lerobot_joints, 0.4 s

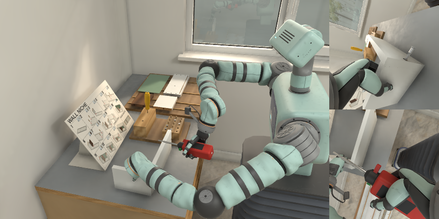R joints 101 15 -76 100 100 -86 -106, 384 184 241, 46 73 -50, -23 -45 -86, 20, tips 14 6 104, 18 42 100, 4 35 92. L joints 55 45 -46 72 110 -64 -62, 599 180 86, 39 -1 -92, 3 100 0, 11, tips 12 -25 104, 21 -48 105, 4 -49 106. Torso joints 273. Base. Camera 268 936 912, 22 -82 -52, -97 -25 -2
{"right_j1.pos": 100.9, "right_j2.pos": 15.4, "right_j3.pos": -75.9, "right_j4.pos": 100.2, "right_j5.pos": 100.1, "right_j6.pos": -85.7, "right_j7.pos": -106.2, "right_grip.pos": 25, "right_thumb_x.pos": 14.4, "right_thumb_y.pos": 6.2, "right_thumb_z.pos": 104.1, "right_index_x.pos": 18.2, "right_index_y.pos": 42.1, "right_index_z.pos": 99.7, "right_middle_x.pos": 4.2, "right_middle_y.pos": 35.4, "right_middle_z.pos": 91.6, "left_j1.pos": 54.9, "left_j2.pos": 45.2, "left_j3.pos": -46.0, "left_j4.pos": 72.1, "left_j5.pos": 110.4, "left_j6.pos": -64.3, "left_j7.pos": -61.7, "left_grip.pos": 14, "left_thumb_x.pos": 12.3, "left_thumb_y.pos": -24.6, "left_thumb_z.pos": 103.8, "left_index_x.pos": 20.7, "left_index_y.pos": -48.3, "left_index_z.pos": 104.7, "left_middle_x.pos": 4.2, "left_middle_y.pos": -48.7, "left_middle_z.pos": 105.9, "t1.pos": 273.0, "forward.pos": 0.0, "left.pos": 0.0, "turn_left.pos": 0.0}

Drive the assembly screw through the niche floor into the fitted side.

{"right_j1.pos": 102.2, "right_j2.pos": 3.5, "right_j3.pos": -82.1, "right_j4.pos": 93.0, "right_j5.pos": 97.2, "right_j6.pos": -88.2, "right_j7.pos": -109.6, "right_grip.pos": 7, "right_thumb_x.pos": 14.5, "right_thumb_y.pos": 11.9, "right_thumb_z.pos": 104.7, "right_index_x.pos": 16.1, "right_index_y.pos": 27.0, "right_index_z.pos": 89.3, "right_middle_x.pos": 3.2, "right_middle_y.pos": 22.6, "right_middle_z.pos": 75.6, "left_j1.pos": 54.8, "left_j2.pos": 45.1, "left_j3.pos": -46.0, "left_j4.pos": 72.0, "left_j5.pos": 110.0, "left_j6.pos": -64.0, "left_j7.pos": -61.9, "left_grip.pos": 0, "left_thumb_x.pos": 19.2, "left_thumb_y.pos": -65.4, "left_thumb_z.pos": 78.9, "left_index_x.pos": 15.9, "left_index_y.pos": -29.1, "left_index_z.pos": 95.5, "left_middle_x.pos": 4.4, "left_middle_y.pos": -28.4, "left_middle_z.pos": 94.3, "t1.pos": 272.9, "forward.pos": 0.0, "left.pos": 0.0, "turn_left.pos": 0.0}
